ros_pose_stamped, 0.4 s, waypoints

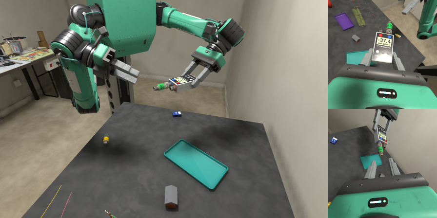R 592 -302 316, 67 61 -42, 64 -17 75, 38. L 680 -134 287, -16 -72 -67, -98 21 1, 55. Camera 1036 -575 538, -62 56 -56, 66 75 1
right_pose: {position: {x: 0.5916, y: -0.3023, z: 0.3158}, orientation: {x: 0.550, y: 0.640, z: 0.533, w: 0.062}}
right_gripper: {position: 0.0381}
left_pose: {position: {x: 0.6797, y: -0.1337, z: 0.2868}, orientation: {x: 0.574, y: -0.711, z: 0.253, w: 0.318}}
left_gripper: {position: 0.0547}

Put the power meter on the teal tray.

right_pose: {position: {x: 0.5806, y: -0.3262, z: 0.3266}, orientation: {x: 0.550, y: 0.640, z: 0.533, w: 0.062}}
left_pose: {position: {x: 0.7023, y: -0.1601, z: 0.2477}, orientation: {x: 0.693, y: -0.592, z: 0.312, w: 0.268}}
left_gripper: {position: 0.0447}
